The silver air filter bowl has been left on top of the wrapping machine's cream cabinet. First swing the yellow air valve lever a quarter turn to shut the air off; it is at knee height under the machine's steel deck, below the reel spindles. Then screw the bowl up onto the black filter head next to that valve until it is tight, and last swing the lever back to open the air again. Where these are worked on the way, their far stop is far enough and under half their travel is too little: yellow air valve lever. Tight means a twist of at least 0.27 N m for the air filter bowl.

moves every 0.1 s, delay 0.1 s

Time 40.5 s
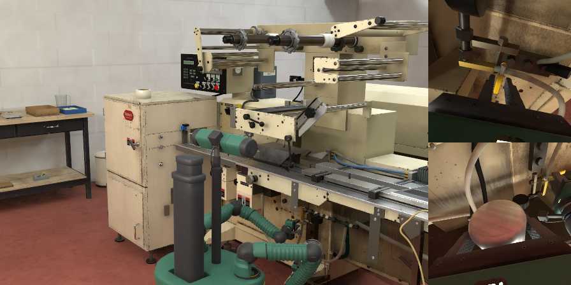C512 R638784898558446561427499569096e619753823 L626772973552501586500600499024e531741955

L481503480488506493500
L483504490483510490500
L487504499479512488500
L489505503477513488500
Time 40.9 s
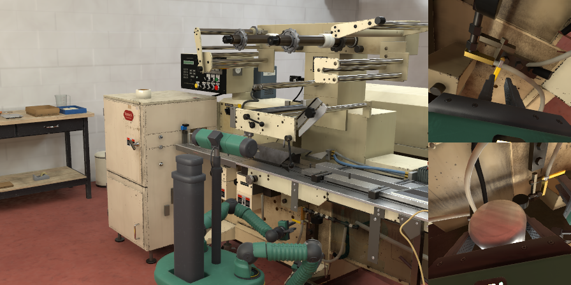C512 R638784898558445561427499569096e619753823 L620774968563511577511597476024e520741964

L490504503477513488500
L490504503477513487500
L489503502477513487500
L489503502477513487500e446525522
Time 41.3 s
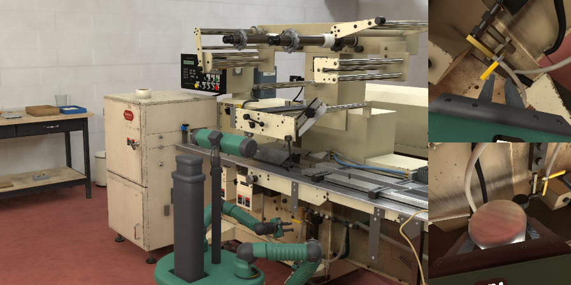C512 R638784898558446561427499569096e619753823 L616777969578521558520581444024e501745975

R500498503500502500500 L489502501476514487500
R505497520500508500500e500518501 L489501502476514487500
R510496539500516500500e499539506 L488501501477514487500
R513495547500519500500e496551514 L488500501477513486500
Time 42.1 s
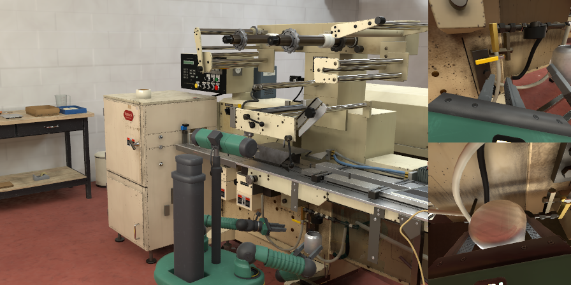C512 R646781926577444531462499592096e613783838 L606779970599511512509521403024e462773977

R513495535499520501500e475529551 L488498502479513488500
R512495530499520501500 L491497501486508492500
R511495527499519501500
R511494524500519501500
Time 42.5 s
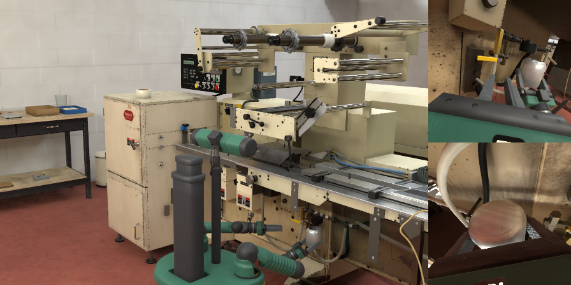C512 R652780939583445508491500600096e602791861 L603779971600500499499500400024e457780974

R510494522500518501500
R505496513500512501500
hold
hold
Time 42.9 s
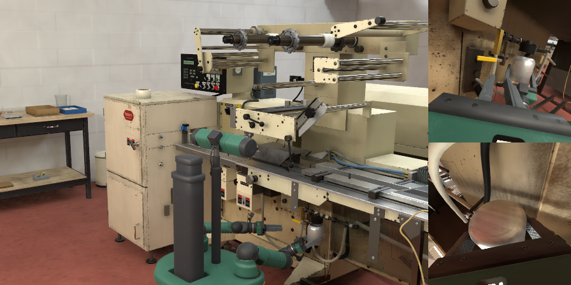C512 R654779945584446492509500600096e591789877 L603779971600500499499500400024e457780973

R500497500
hold
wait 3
L501498499
hold
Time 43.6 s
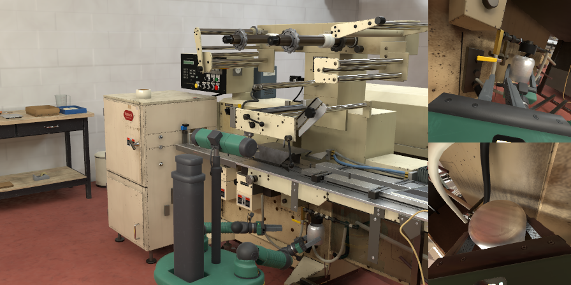C512 R654779945584446493509500600096e592789877 L603779971600500499499500400024e457780974

L500498499
hold
hold
R500494498
R501491497
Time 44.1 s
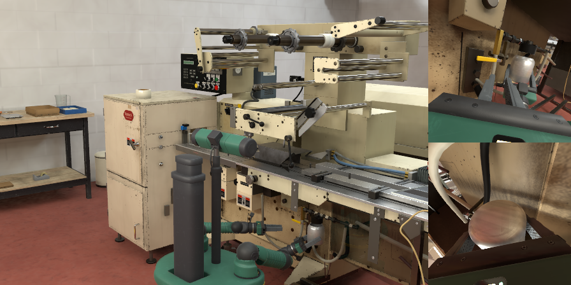C512 R654778945584446493509500600096e592789877 L603779971600500499499500400024e457780974

R501490497
R500492498
R500493499
R501494499500498499500
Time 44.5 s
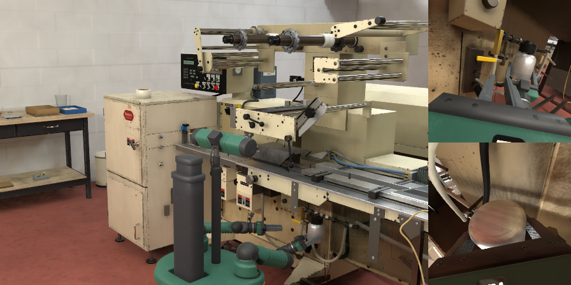C512 R654776945584446493508500600096e594787876 L603779971600500499499500400024e457780974

R501494500500489499500
R501494502500478499500e529503458
R500494503500473499500
R500494503500472499500
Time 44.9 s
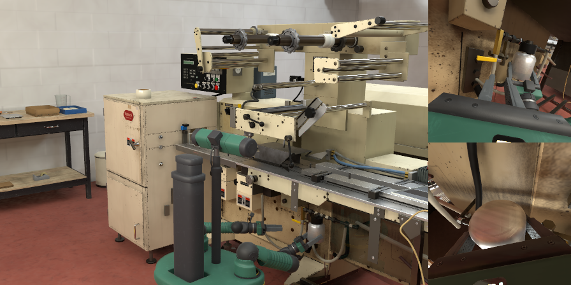C512 R654776946583446515482500598096e603788862 L603779971600500499499500400024e457780974

R499494503500472499500
R498494503500472499500
R498494503500472499500
R497494503500472499500e514484464
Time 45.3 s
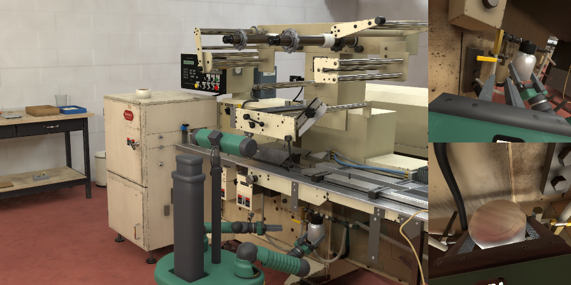C512 R653776948570446547444500583096e612783844 L603779971600500499499500400024e457780974

R497494502500472499500
R496494502500472499500
R496494502500473499500
R496495501500473499500
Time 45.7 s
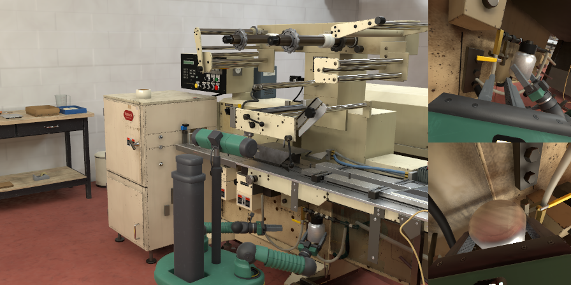C512 R652776950545446571415500553096e617775833 L603779971600500499499500400024e457780974

R495495501500472499500
R495495500500472499500
R495495500500472499500
R495496499500474499500
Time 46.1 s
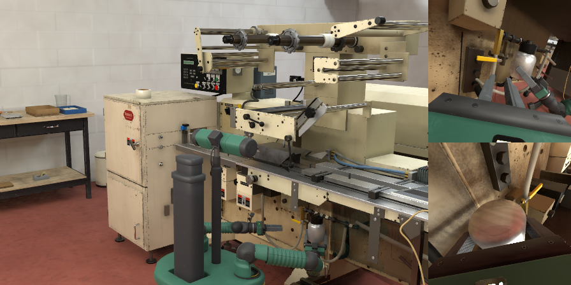C512 R650775951512446583401500514096e618767834 L603779971600500499499500400024e457780974

R497498499500484499500
R499501499
hold
hold
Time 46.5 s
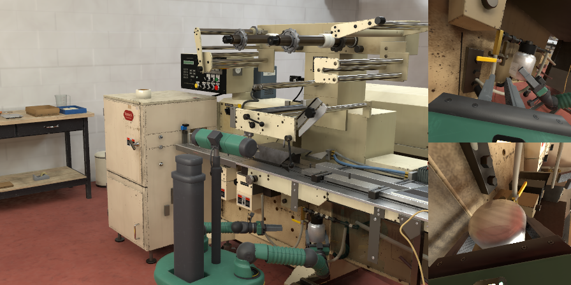C512 R649775951500446584400500500096e617767838 L603778971600500499499500400024e457780974

R500502499500500500513
hold
hold
hold
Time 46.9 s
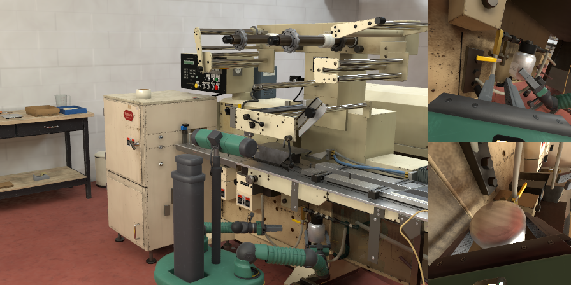C512 R649776950500446584400500500109e617767838 L603779971600500499499500400024e457780974

R500497499500503499500
R503496499501516499500e501505486
R505494498501529500500e500511477
R504496498500536500500
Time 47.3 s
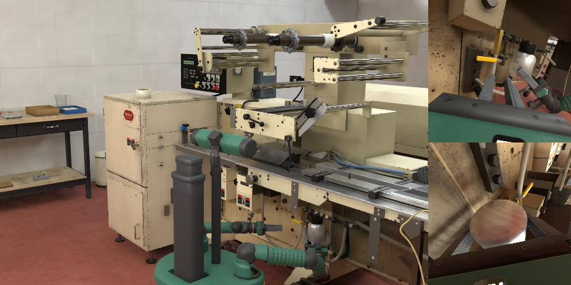C512 R651775950518445581402500522109e618769833 L603779971600500499499500400024e457780974

R504496497500537500500
R505499496500537500500
R505499496500537500500
R504499495500538500500
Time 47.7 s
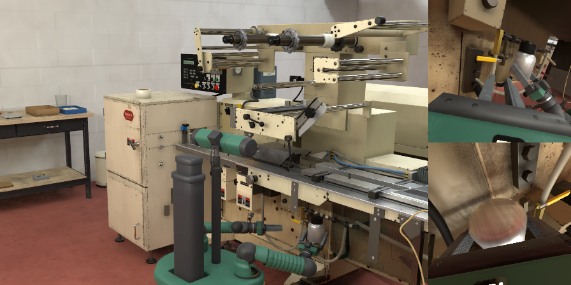C512 R653775949557445561427500569109e614780836 L603779971600500499499500400024e457780974

R503499494500539500500
R503499494500539500500e475523555
R502499494501538500500
R500499493501538500500
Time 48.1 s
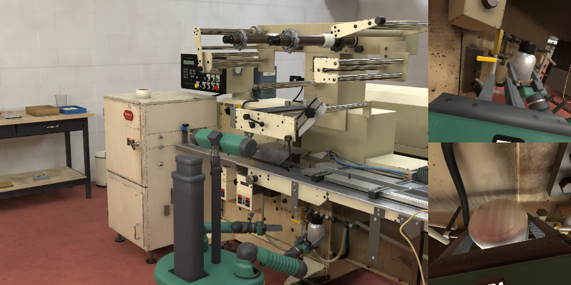C512 R655775947581445522474500597109e605789857 L603779971600500499499500400024e457780974

R498498493501536500500
R497498494501524500500
hold
hold
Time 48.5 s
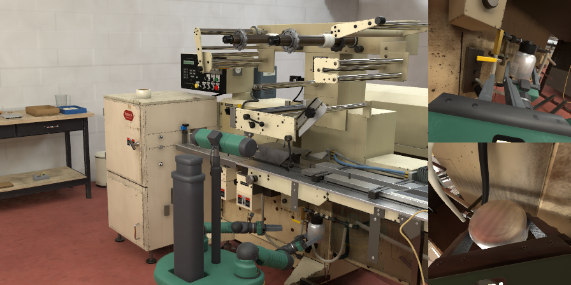C512 R654775945583445493509500600109e593789875 L603779971600500499499500400024e457780974

hold
R500498499500500500500
hold
R500498499500500500491
hold
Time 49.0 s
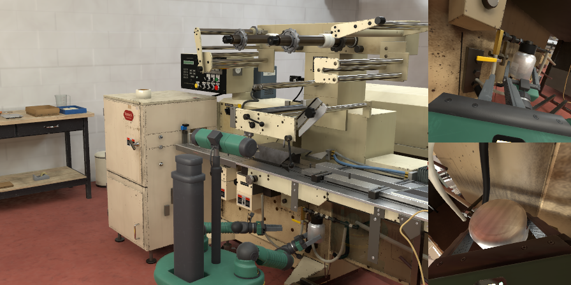C512 R654775945584446493509500600109e593789875 L603779971600500499499500400024e457780974

R499498499500500500491
hold
R499498499500500500491
hold
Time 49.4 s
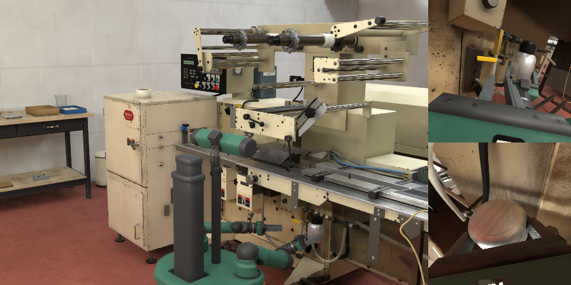C512 R654775945584446493508500600098e593789875 L603779971600500499499500400024e457780974

R500498500500494500500
R500498502500483500500
R500498503500475500500e529505453
R499498503500472499500
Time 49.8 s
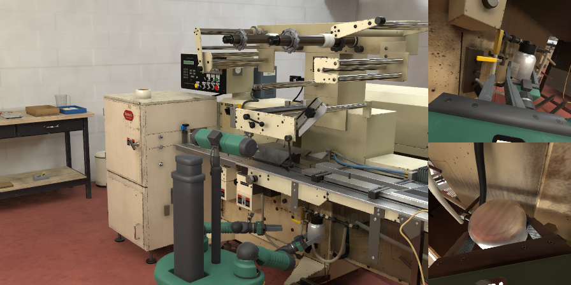C512 R654775946584446507492500600098e601790864 L603779971600500499499500400024e457780974

R499498503501472499500
R498498503501472499500
R498498503500472500500
R497497503500472500500e515486461
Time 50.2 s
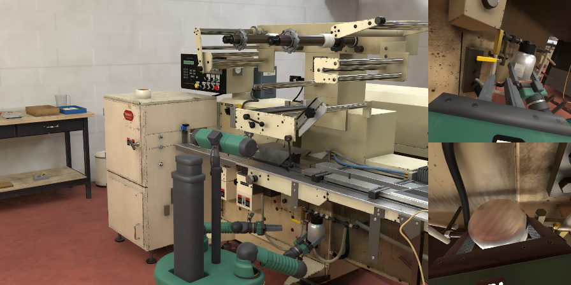C512 R654775948574446540453500588098e611786845 L603779971600500499499500400024e457780974

R497497503500472500500
R496497502500472500500
R496498502500472499500
R495498502500472499500
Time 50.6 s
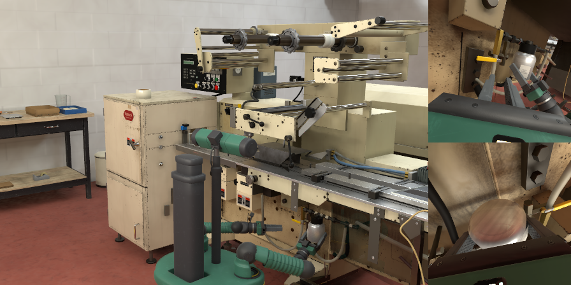C512 R652775949552445566421500561098e616778833 L603779971600500499499500400024e457780974

R495498501500472500500
R495498501499472500500
R495498500499473499500
R495498500500473499500
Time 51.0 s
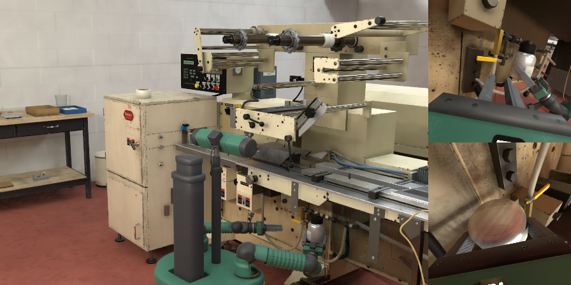C512 R650775950521445581403499524098e618769833 L603779971600500499499500400024e457780974

R496498499500478499500
R497498499499489499500
R499498499
hold
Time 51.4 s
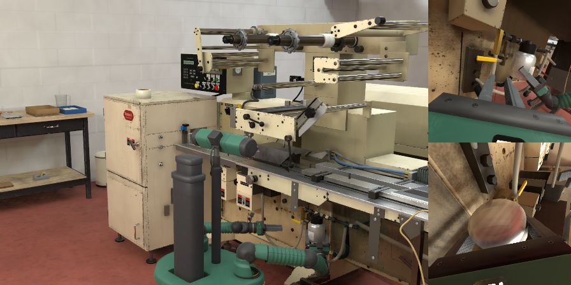C512 R649775951500446584400500500098e617767837 L603779971600500499499500400024e457780974

hold
R499498499500500499511
hold
hold
R500499500500500500500
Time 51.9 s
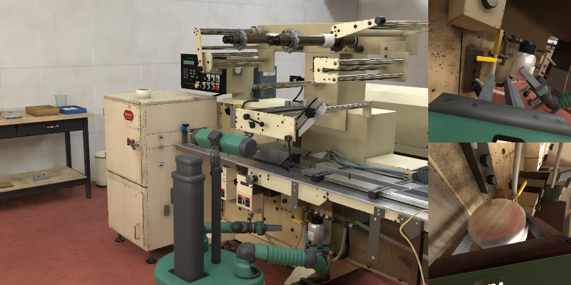C512 R649775950500446584400500500109e618767837 L603779971600500499499500400024e457780974

R502499500500508500500e500506490
R504498499501523500500
R505498498501534500500
R505498497500537500500
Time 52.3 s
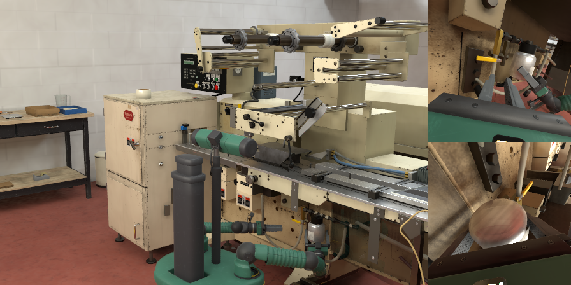C512 R650775950518445581402500521109e617772831 L603779971600500499499500400024e457780974

R505498497499537500500
R504498496500538500500
R504499496500538500500
R504500495500538500500
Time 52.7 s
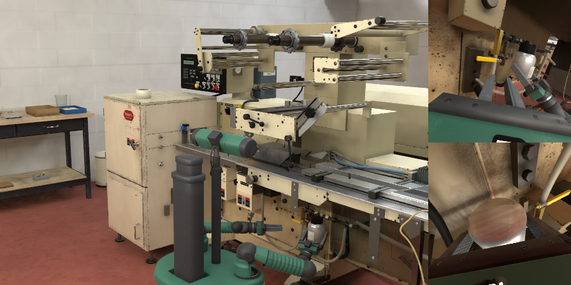C512 R653774949558445561427500569109e613785837 L603779971600500499499500400024e457780974

R504499494500539500500
R503499493500539500500
R501499492501539500500
R499499492501538500500
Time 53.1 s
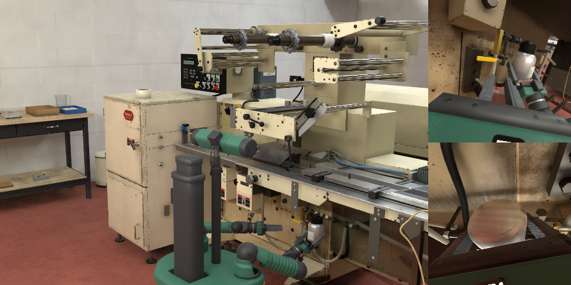C512 R655775947581445522474501597109e603791860 L603779971600500499499500400024e457780974

R497498494501530500500
R497498496501516500500
hold
L500498499
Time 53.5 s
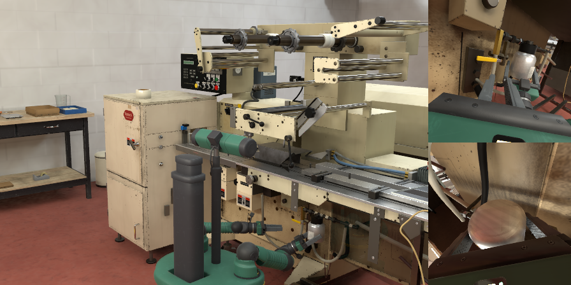C512 R654775945583445493509500600109e593789875 L603779971600500499499500400024e457780974

hold
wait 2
R500497500
hold
hold
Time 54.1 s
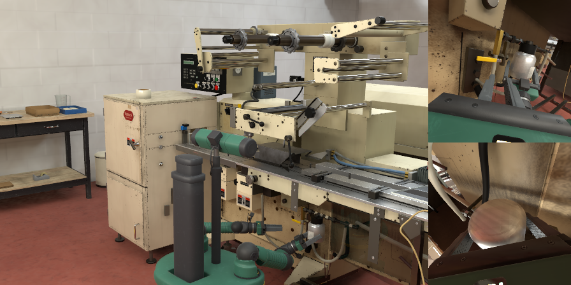C512 R654775945583445493509500600109e593789876 L603779971600500499499500400024e457780974

hold
R500498499500500500491
hold
R500499499500500500491
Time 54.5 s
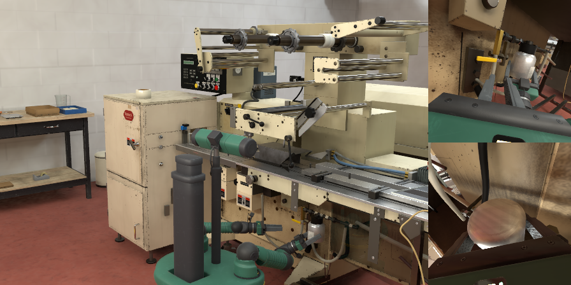C512 R654775945583445493509500600100e593789875 L603779971600500499499500400024e457780974

hold
hold
hold
R500499501500494500491
R500498503500483500500
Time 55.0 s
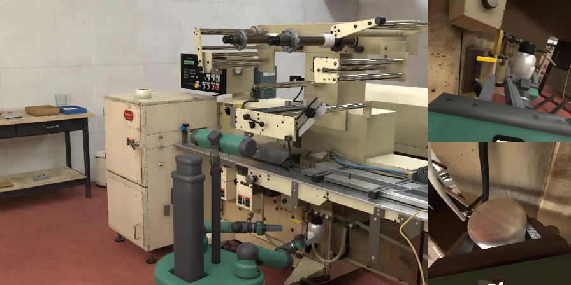C512 R654775945583445493508500600098e594789874 L603778971600500499499500400024e457780974

R500498504500474500500
R500498505500471500500
R499498504500472500500e523498452
R498498504500472499500e519495455
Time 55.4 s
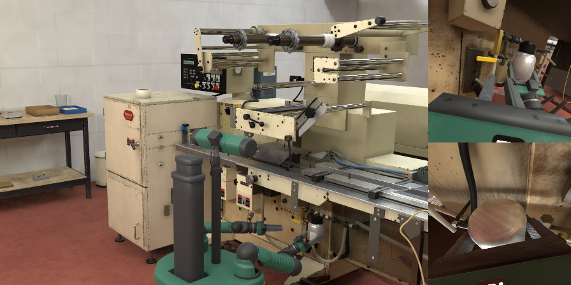C512 R654774947581446524472500596097e607789854 L603778971600500499499500400024e457780974

R498498504500472499500e517490458
R497498504500472500500
R497498504500472500500
R496498504500472500500
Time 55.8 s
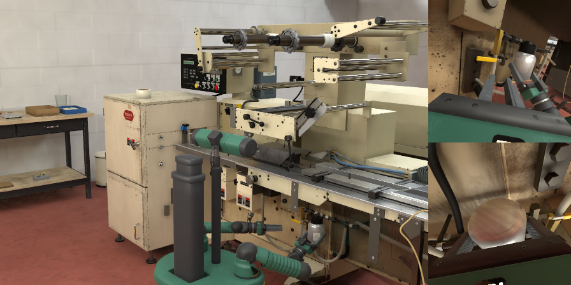C512 R653774949564446554436500577097e613783837 L603779971600500499499500400024e457780974

R496498503500472500500
R495498503500472500500
R495498502500472500500
R495498502500472500500
